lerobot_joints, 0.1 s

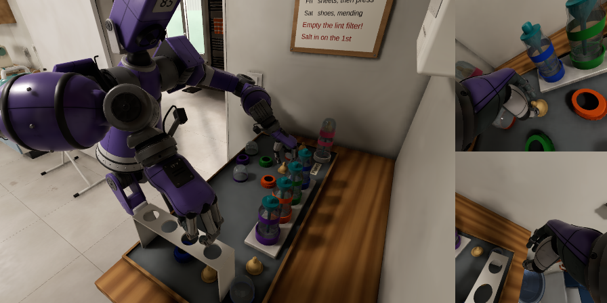R joints 145 65 -120 106 76 -65 54, 529 -317 1144, 0 0 -100, 99 -17 0, 28, tips 15 26 124, 24 68 125, 6 68 125, -10 40 66. L joints 64 59 -60 117 31 -77 71, 486 247 934, 0 0 -100, -97 -26 0, 23, tips 15 -28 124, 24 -66 126, 6 -66 125, -10 -40 66. Torso joints 486. Base. Camera 733 -527 1477, -47 71 -53, 84 54 -2
{"right_j1.pos": 145.1, "right_j2.pos": 65.0, "right_j3.pos": -120.5, "right_j4.pos": 106.2, "right_j5.pos": 76.0, "right_j6.pos": -65.0, "right_j7.pos": 53.6, "right_grip.pos": 29, "right_thumb_x.pos": 15.1, "right_thumb_y.pos": 25.6, "right_thumb_z.pos": 124.3, "right_index_x.pos": 23.9, "right_index_y.pos": 68.4, "right_index_z.pos": 125.0, "right_middle_x.pos": 6.0, "right_middle_y.pos": 68.0, "right_middle_z.pos": 124.7, "right_ring_x.pos": -9.8, "right_ring_y.pos": 40.2, "right_ring_z.pos": 66.1, "left_j1.pos": 63.6, "left_j2.pos": 58.7, "left_j3.pos": -60.0, "left_j4.pos": 117.2, "left_j5.pos": 31.4, "left_j6.pos": -77.2, "left_j7.pos": 71.0, "left_grip.pos": 24, "left_thumb_x.pos": 15.1, "left_thumb_y.pos": -28.0, "left_thumb_z.pos": 124.3, "left_index_x.pos": 24.0, "left_index_y.pos": -65.6, "left_index_z.pos": 125.7, "left_middle_x.pos": 6.3, "left_middle_y.pos": -65.9, "left_middle_z.pos": 125.4, "left_ring_x.pos": -9.8, "left_ring_y.pos": -40.3, "left_ring_z.pos": 66.0, "t1.pos": 486.1, "forward.pos": 0.0, "left.pos": 0.0, "turn_left.pos": 0.0}

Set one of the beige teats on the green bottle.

{"right_j1.pos": 145.1, "right_j2.pos": 65.0, "right_j3.pos": -120.5, "right_j4.pos": 106.1, "right_j5.pos": 76.0, "right_j6.pos": -65.0, "right_j7.pos": 53.6, "right_grip.pos": 28, "right_thumb_x.pos": 15.2, "right_thumb_y.pos": 24.9, "right_thumb_z.pos": 124.2, "right_index_x.pos": 23.9, "right_index_y.pos": 67.6, "right_index_z.pos": 124.9, "right_middle_x.pos": 6.0, "right_middle_y.pos": 68.1, "right_middle_z.pos": 124.6, "right_ring_x.pos": -9.8, "right_ring_y.pos": 39.8, "right_ring_z.pos": 66.1, "left_j1.pos": 63.0, "left_j2.pos": 58.5, "left_j3.pos": -60.2, "left_j4.pos": 116.7, "left_j5.pos": 30.7, "left_j6.pos": -76.6, "left_j7.pos": 71.1, "left_grip.pos": 16, "left_thumb_x.pos": 15.5, "left_thumb_y.pos": -31.6, "left_thumb_z.pos": 123.8, "left_index_x.pos": 23.9, "left_index_y.pos": -60.5, "left_index_z.pos": 125.6, "left_middle_x.pos": 6.3, "left_middle_y.pos": -61.3, "left_middle_z.pos": 125.3, "left_ring_x.pos": -10.3, "left_ring_y.pos": -40.3, "left_ring_z.pos": 66.4, "t1.pos": 486.3, "forward.pos": -0.1, "left.pos": 0.1, "turn_left.pos": 0.0}
